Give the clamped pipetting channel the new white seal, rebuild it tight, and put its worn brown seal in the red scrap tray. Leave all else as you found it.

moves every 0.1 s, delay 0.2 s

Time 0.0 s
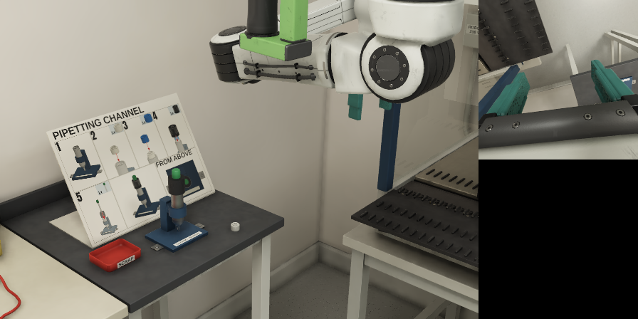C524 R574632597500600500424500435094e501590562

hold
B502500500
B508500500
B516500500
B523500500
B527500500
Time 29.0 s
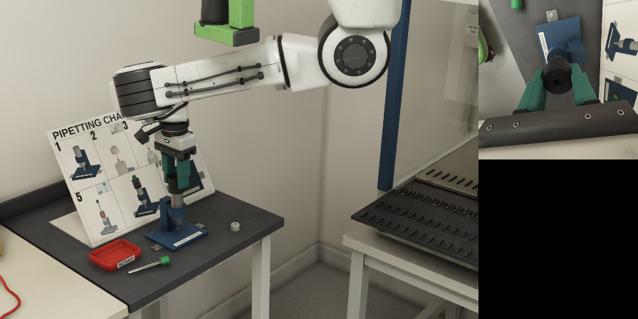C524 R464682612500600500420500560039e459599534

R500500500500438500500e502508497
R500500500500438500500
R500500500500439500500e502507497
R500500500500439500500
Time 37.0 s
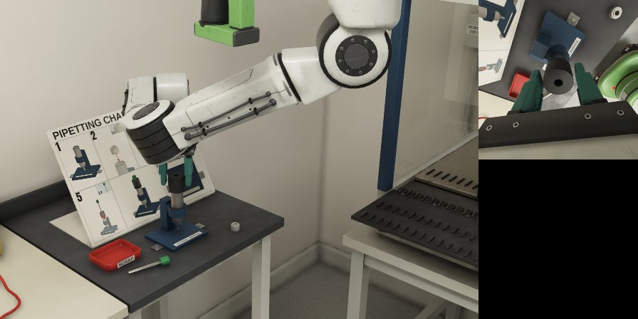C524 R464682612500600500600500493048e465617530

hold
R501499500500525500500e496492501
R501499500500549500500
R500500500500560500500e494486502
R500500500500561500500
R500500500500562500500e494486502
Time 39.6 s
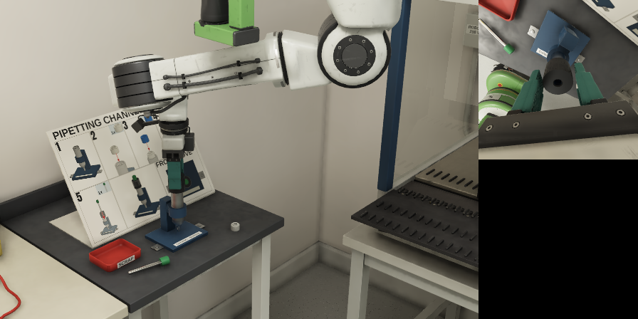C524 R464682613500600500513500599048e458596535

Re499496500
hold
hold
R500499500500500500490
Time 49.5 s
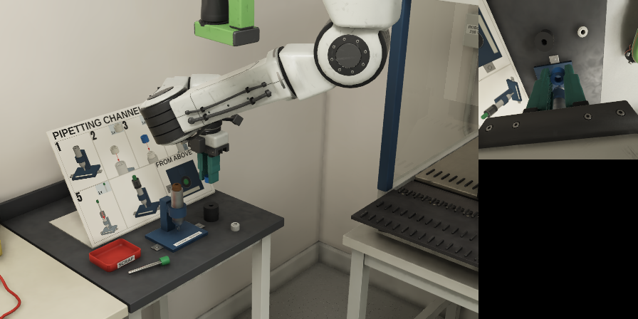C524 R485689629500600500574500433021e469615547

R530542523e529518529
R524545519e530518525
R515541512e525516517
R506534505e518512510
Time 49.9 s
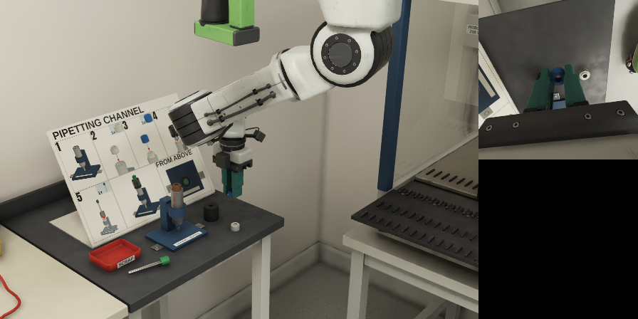C524 R499705640500600500574500433021e481622561

R501523501e511509504
R500512500500500500513
R500504500
hold
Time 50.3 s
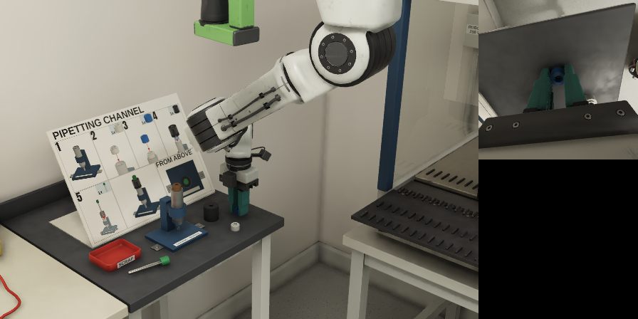C524 R502718642500600500574500433021e489627566

hold
hold
hold
hold
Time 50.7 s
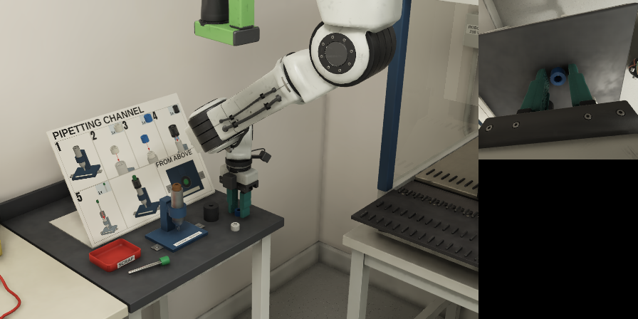C524 R501719642500600500574500433034e490628567

hold
R500487500
R498473499
R491459494500500500503
R485453487e471482481
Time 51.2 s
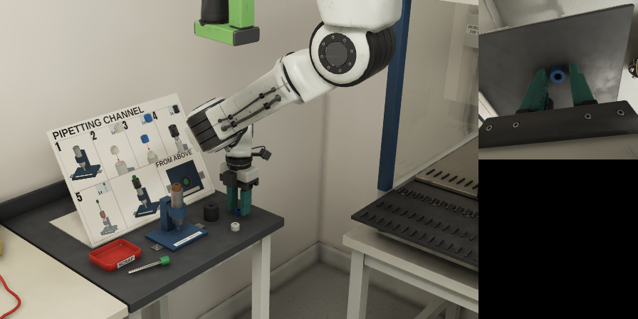C524 R501715642500600500574500433034e489627566

R476453480e468480475
R469458475e470482470
R464462471500500500503e472484466
R462466469e475484464
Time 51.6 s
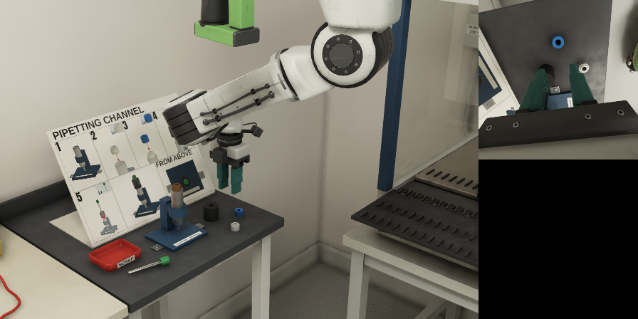C524 R494697636500600500574500433037e478621559

R460471467e478485464
R459475467e481486464
R461481468e485489466
R464487472e489492471
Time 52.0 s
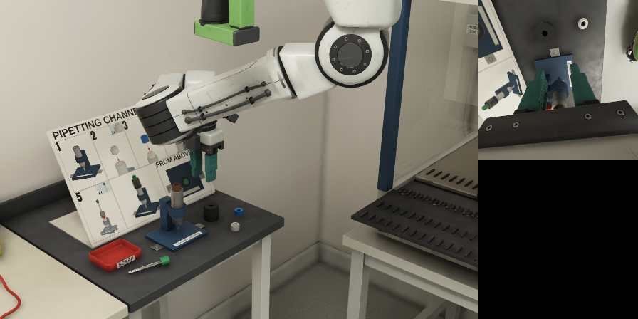C524 R477683623500600501574501433037e467614544

R475498480
R486508488
R495515495
R499517499
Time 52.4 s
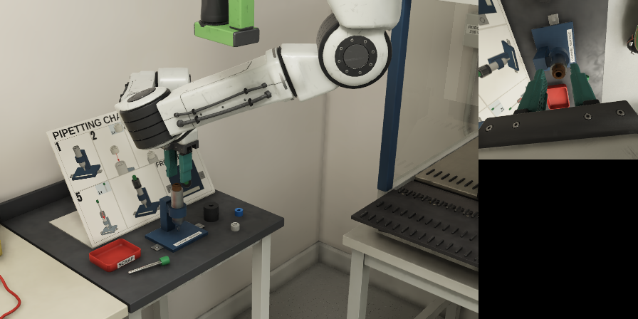C524 R465680613500600501574500433037e462611531

R500511500
hold
hold
R501500500500500500479
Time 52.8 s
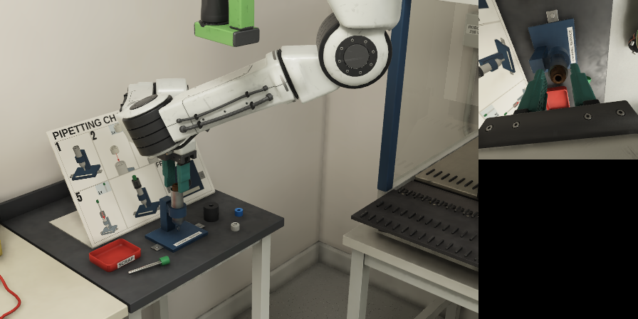C524 R464685612500600500574500433037e464614530

hold
hold
R500499500
hold
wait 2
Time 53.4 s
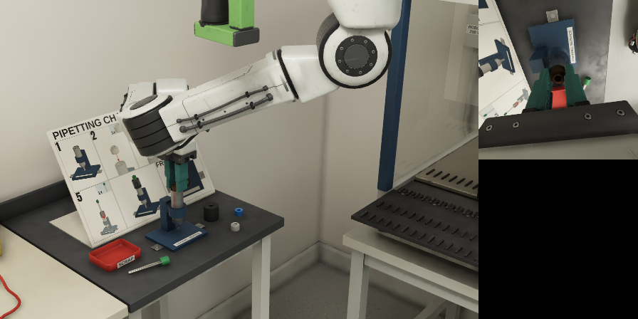C524 R464685612500600500574500433021e464614530

R500500500500499500494
hold
R500500500500500500500
hold
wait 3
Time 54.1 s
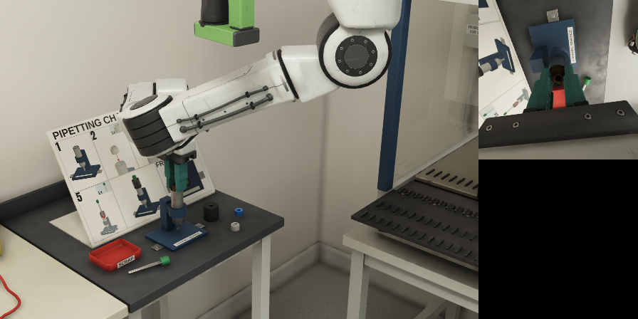C524 R464685612500600500574500433021e464614530

R500492500
R497486498
R487489491e495491491
R476498483e495494485
R467506476e497498480
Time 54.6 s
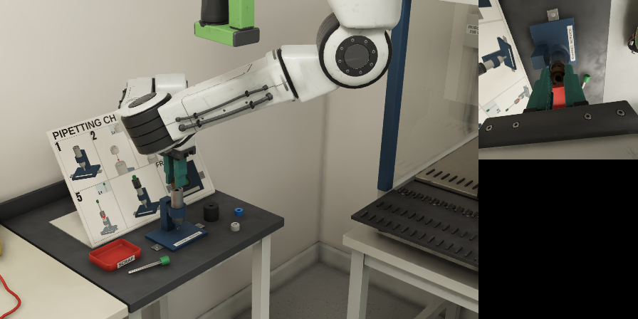C524 R463682612500600500574500433021e463613530

R462512472e499502478
R460517471e500504480
R462522471e501506484
R464526473
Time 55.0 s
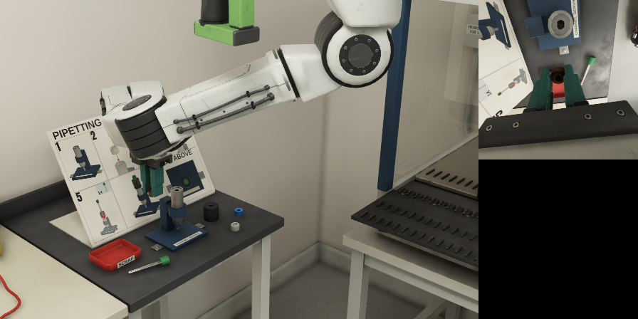C524 R448685602500600500574500433021e462611522

R465529475
R471532479
R478533484
R487527491
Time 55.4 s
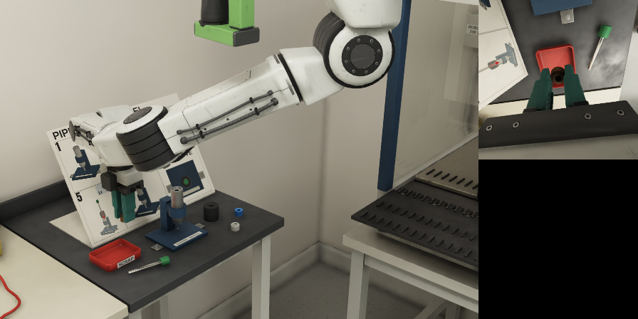C524 R433696591500600500574500433021e463615517

R494519496
R498510499
hold
hold
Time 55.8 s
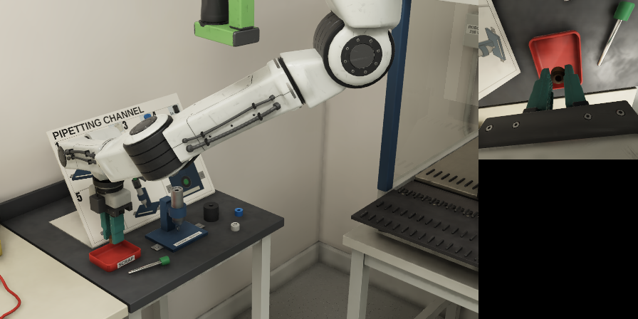C524 R428707587500600500574500433021e466620519

hold
hold
R501508500
R501516500e502504508
R500520500
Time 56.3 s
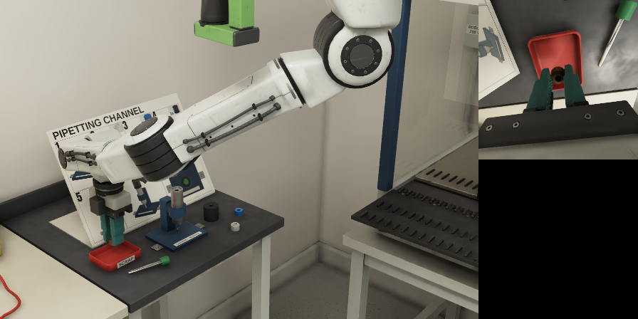C524 R428707587500600500574500433021e466620519

R499518500
R501515500
R501509500500500500513
R500503500
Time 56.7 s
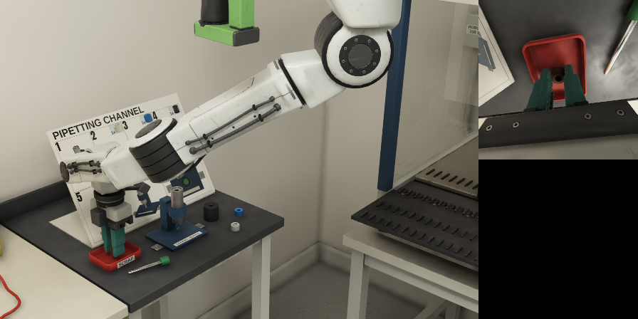C524 R428715587500600500574500433021e467623522

hold
hold
hold
hold
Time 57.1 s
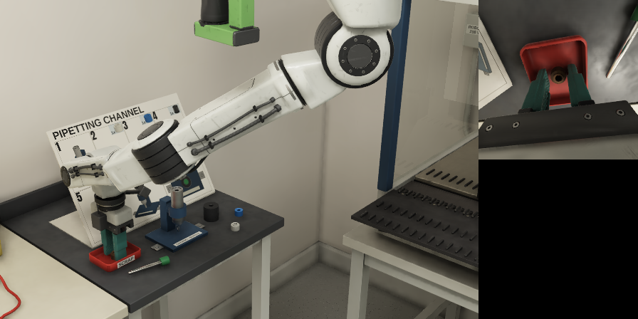C524 R428717587500600500574500433034e468624523

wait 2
R500490500
R501480499500500500508
R506478494
R515484488
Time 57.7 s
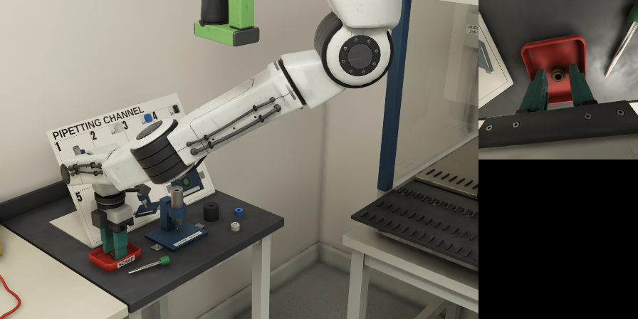C524 R428714587500600500574500433034e468623523

R531487488e499498469
R545487493
R553488501
R556491509
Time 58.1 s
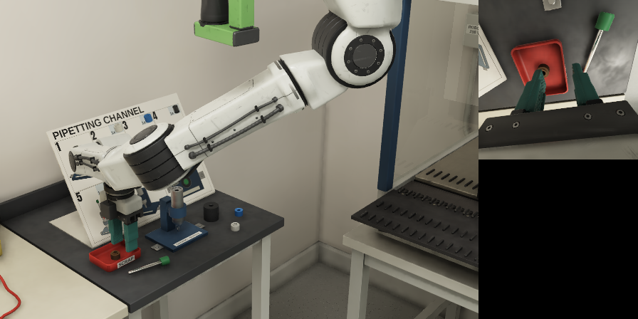C524 R438708583500600500574500433042e466622512

R556494515e503505503
R554495519e502505511
R553496523e503507518
R552498526e504509524
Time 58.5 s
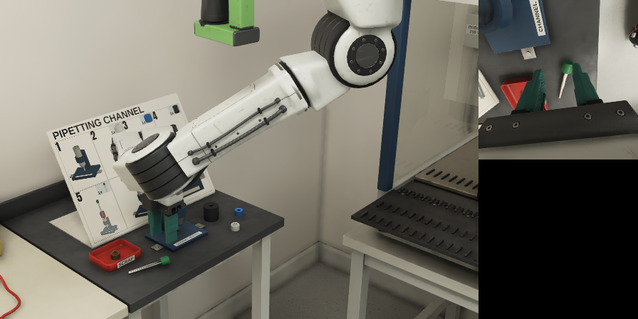C524 R460704587500600500574500433042e468623507

R550499529e505509530
R548500531e507510534
R546501535e510510539
R541502538e512509543
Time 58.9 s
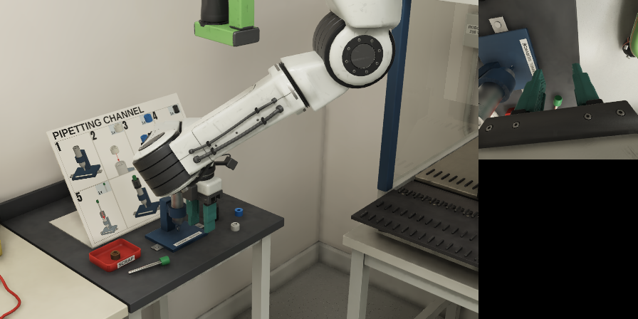C524 R482703599500600500574500433042e470627516

R534505541e513506545
R524506541
R512506533
R502505523
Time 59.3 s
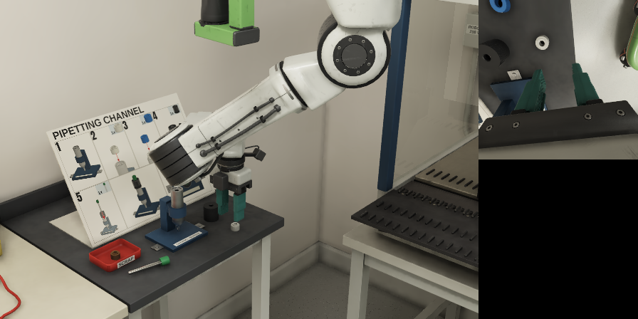C524 R498705615500600500574500433042e474630534

R498503512
hold
hold
hold
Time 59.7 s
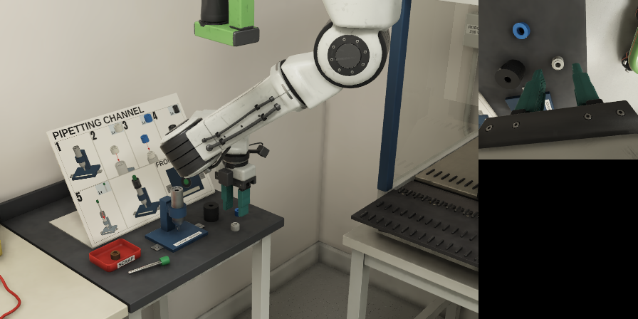C524 R499707623500600500574500433042e478631545

R499507500
R499514500500500500491
R500520500
R500521500
R501519500e505504504
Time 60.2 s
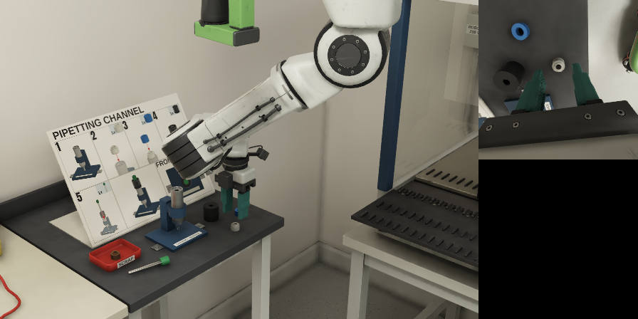C524 R499710623500600500574500433042e479632545

R500514500
R500507500
hold
hold
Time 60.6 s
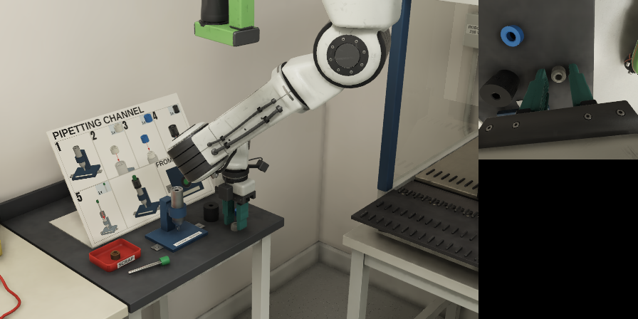C524 R499717623500600500574500433033e482634546

R500499500500500500483
hold
hold
hold
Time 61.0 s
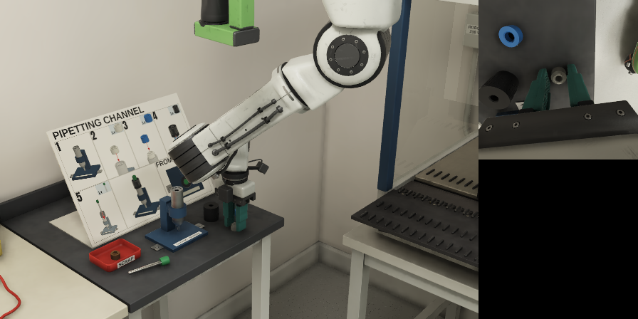C524 R499718623500600500574500433024e482634546

R500500500
R500500500500500500494
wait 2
R500490500
R499478500
R494464498
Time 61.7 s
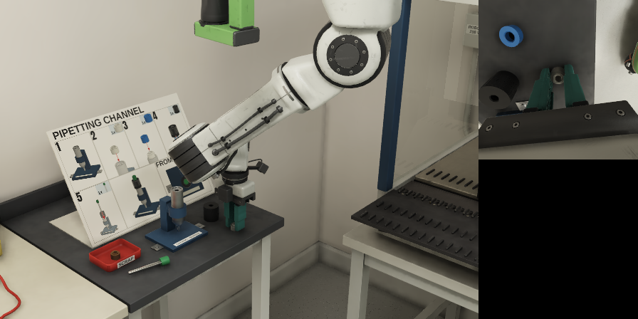C524 R499718623500600500574500433021e482634546

R487456496e482482492
R478455493e479478489
R472458491
R467462489
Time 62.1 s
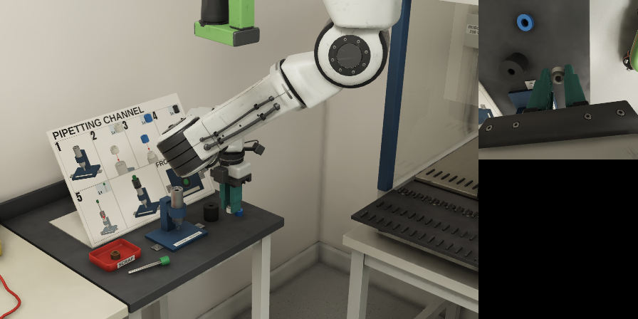C524 R495702622500600501574500433021e477630543

R462465488
R459470487e484480483
R458474487e486481484
R461481488e489485486
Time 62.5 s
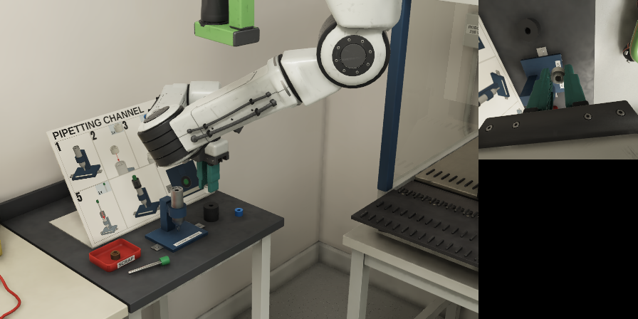C524 R481687618500600500574500433021e469622537

R466488490e493490489
R478499493e497496493
R489506497500500501500
R498507499
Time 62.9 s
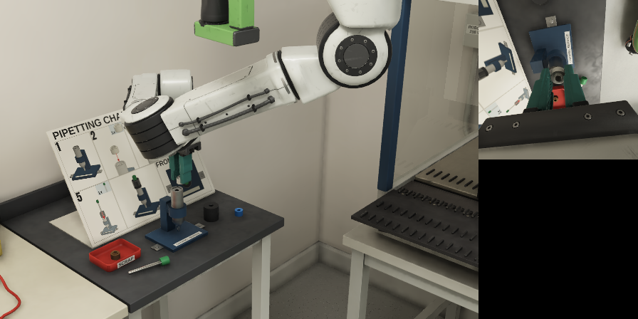C524 R465680613501600500574500433021e464615531

hold
hold
hold
R500503500
R500507500
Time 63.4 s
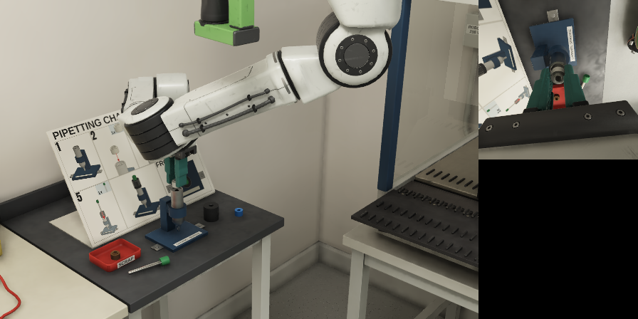C524 R464682612500600500574500433021e464615530

R500508500
R500506500
hold
hold
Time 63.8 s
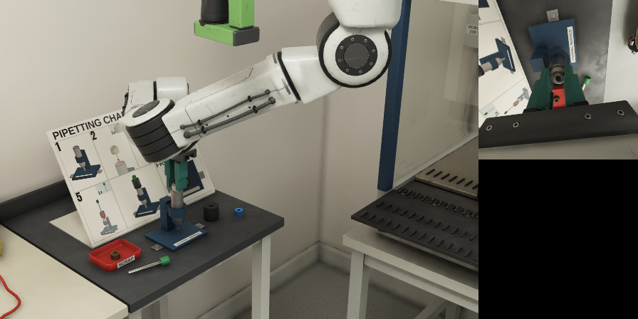C524 R464685612500600500574500433021e465617530

hold
R500501500500500500513
hold
hold
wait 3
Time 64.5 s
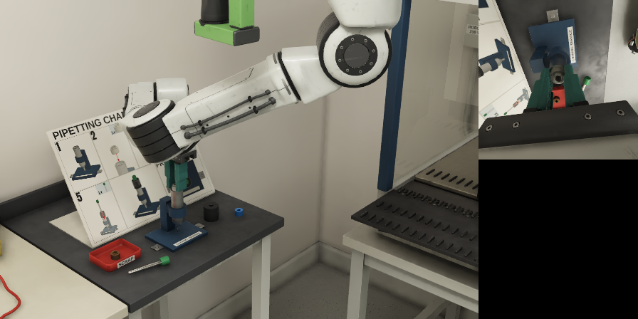C524 R464685612500600500574500433024e465617530

R501494500
R501486500
R507485505
R517491514
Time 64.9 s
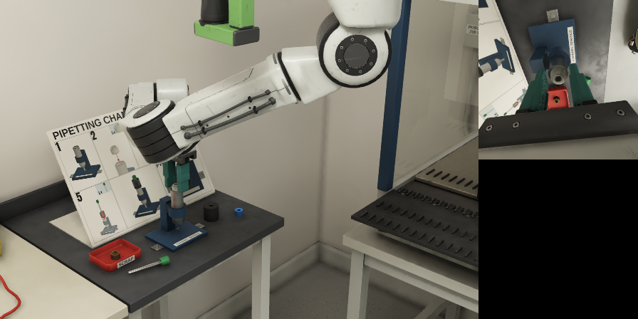C524 R464685612500600500574500433034e465617530

R529500523500500500508e505500524
R537509530e509503532
R541515533e514507536
R543519533e519510537
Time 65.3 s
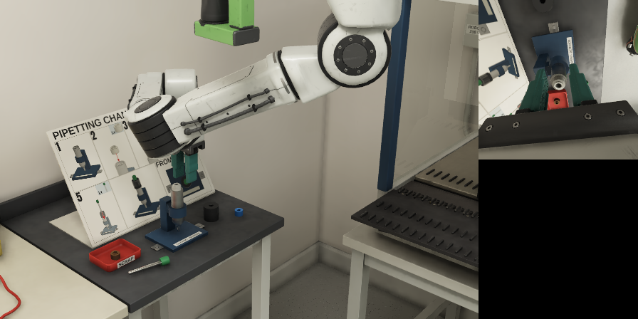C524 R470681618500600500574500433034e466616535

R541523532e522511536
R539527531e524512535
R535532528e525513532
R530535524e526513528
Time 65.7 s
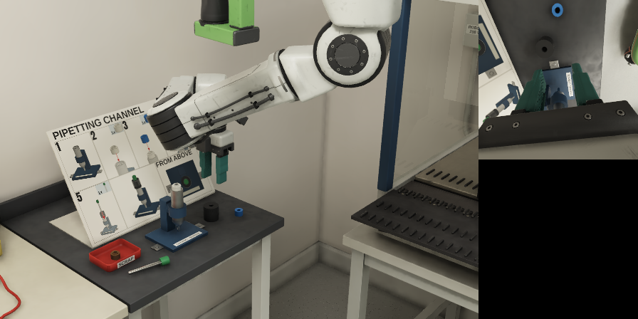C524 R488689631500600500574500433042e473619551

R521533516e522512520
R511526509
R504516503
R501507501
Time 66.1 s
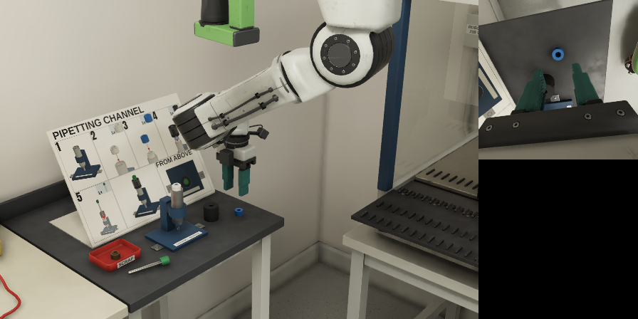C524 R500703641500600500574500433042e484624563

hold
hold
hold
R500506500
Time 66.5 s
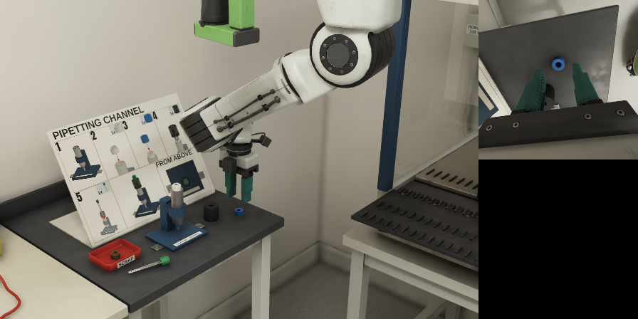C524 R501707642500600500574500433042e486626564

R500514500500500500491
R501520500
R500521500
R500518500
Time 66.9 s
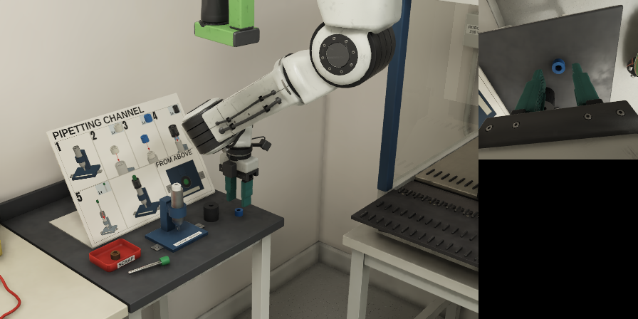C524 R501711642500600500574500433042e487627564

R500514499
R500507500
hold
hold
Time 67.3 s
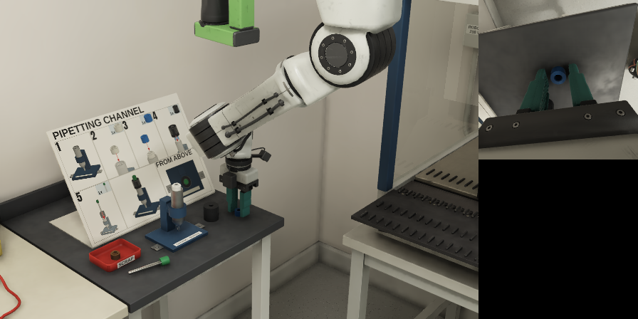C524 R501718642500600500574500433033e491630565

R500499500500500500483
hold
hold
hold
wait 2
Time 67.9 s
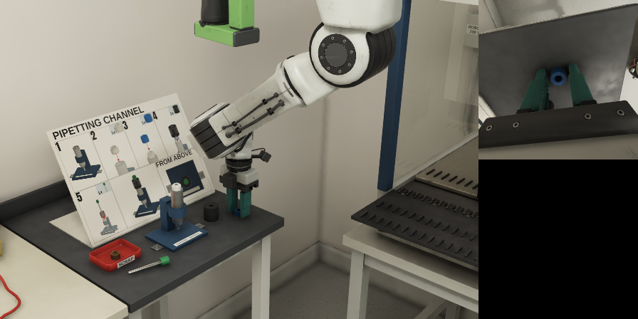C524 R501718642500600500574500433031e491630566

hold
hold
R500500500500500500494
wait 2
R500490499
R499478499e488491496
R494464496e481486491
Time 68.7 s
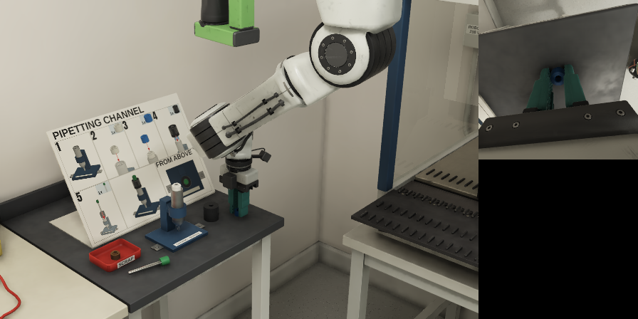C524 R501718642500600500574500433021e491630566

R489457491e476484485
R481456484e474485479
R476459479e474486475
R471463476e475486473
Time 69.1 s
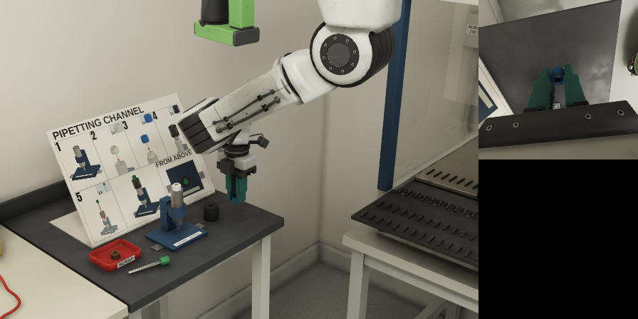C524 R499705641500600501574501433021e484626562

R469467475e477487471
R466471473e479488470
R465473472e480487468
R464476471e483488468
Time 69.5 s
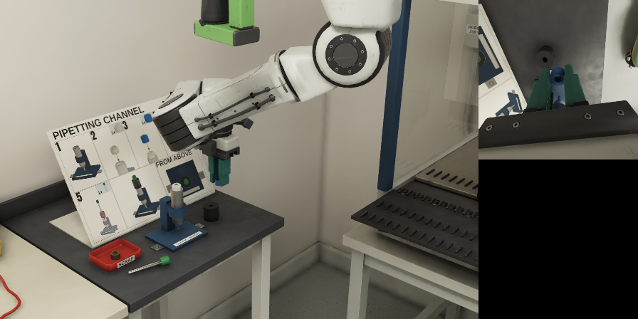C524 R487690631500600500574500433021e473620550

R464479471e485489469
R467485473e489492472
R472492477e492494477
R482500485
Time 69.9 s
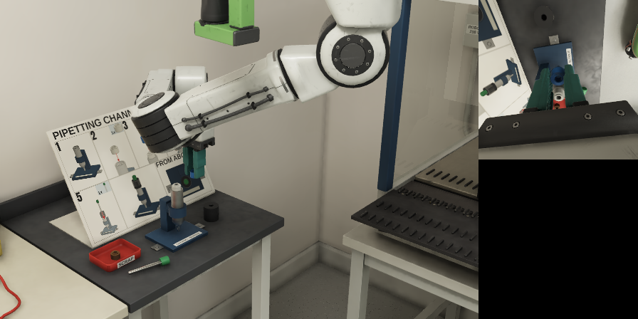C524 R472679619500600500574500433021e466615537

R491507493
R497506498
hold
hold
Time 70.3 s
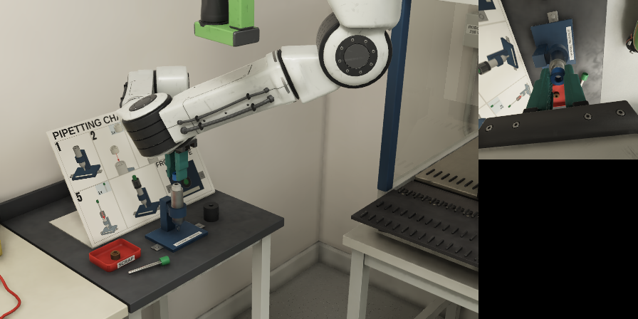C524 R464679613500600500574500433021e464614530

hold
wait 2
R501503501
R501507501
R501508501
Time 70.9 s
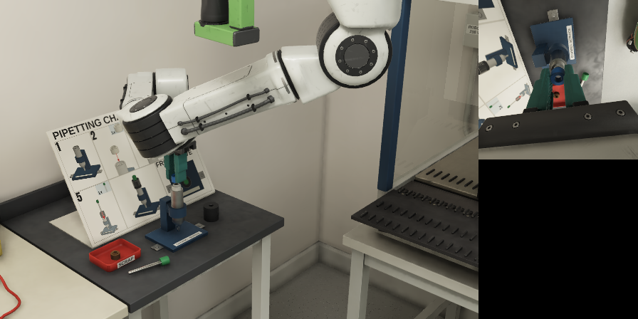C524 R464679612500600500574500433021e464614530

R501505500
R501503500
hold
hold
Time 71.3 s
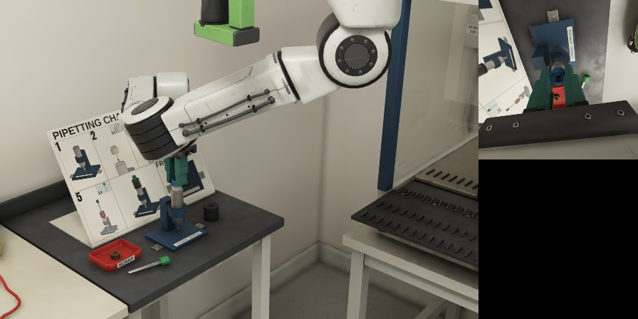C524 R464682613500600500574500433021e465615530

R500494500
R500489500
R499490500
hold
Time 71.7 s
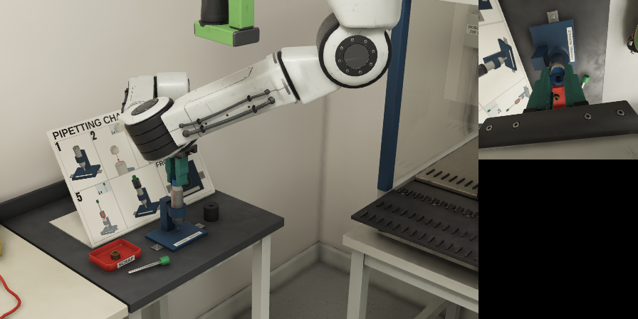C524 R464681613500600500574500433021e465616530

hold
R501499500
hold
R500502500
R500506499
R501508499
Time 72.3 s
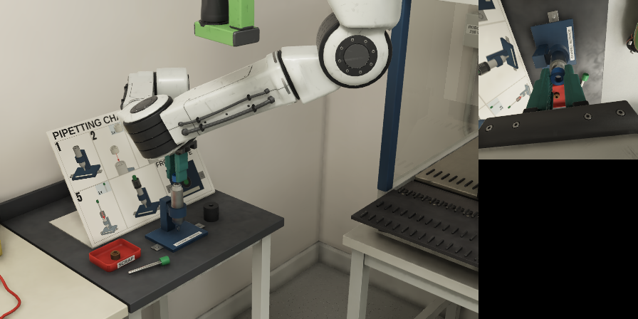C524 R464679613500600500574500433021e464615530

R500506500
R500504500
hold
hold
